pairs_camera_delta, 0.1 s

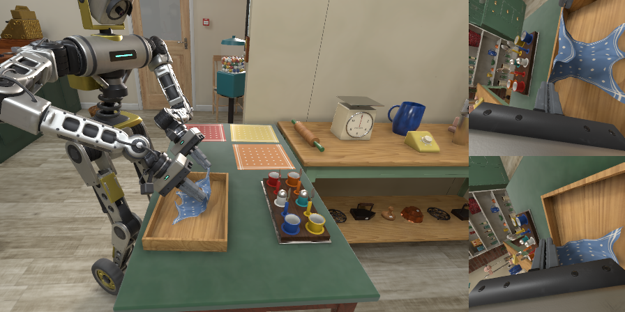R -95 110 703, 72 62 31, -69 64 34, 2. L -94 31 855, 67 75 -4, -69 64 34, 2. Base. Camera 543, 4 -89 -46

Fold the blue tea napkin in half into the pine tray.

R: position x=-4 y=+2 z=+1 rotation rx=+0.3 ry=-0.3 rz=+0.6 grip=-1 | L: position x=-5 y=+2 z=+1 rotation rx=-0.2 ry=-0.2 rz=+0.4 grip=-2 | base forward=+0 left=+0 turn_left=+0.0
